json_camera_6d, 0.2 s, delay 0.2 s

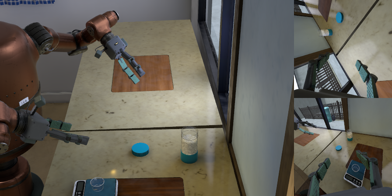R -224 109 1329, 70 21 68, 61 31 -73, 100. L -37 -89 1754, 63 77 -3, -22 22 95, 100. Camera 983, -3 -86 -50
{"right": {"position": [-0.224, 0.109, 1.329], "rotation": [0.369, -0.925, -0.091, 0.606, 0.314, -0.731], "gripper": 0.100}, "left": {"position": [-0.037, -0.089, 1.754], "rotation": [-0.743, 0.593, -0.311, -0.220, 0.223, 0.950], "gripper": 0.100}}

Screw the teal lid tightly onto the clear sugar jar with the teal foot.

{"right": {"position": [-0.179, 0.107, 1.354], "rotation": [0.393, -0.911, -0.124, 0.552, 0.341, -0.761], "gripper": 0.100}, "left": {"position": [-0.034, -0.006, 1.677], "rotation": [-0.660, 0.454, -0.598, -0.600, 0.160, 0.784], "gripper": 0.100}}
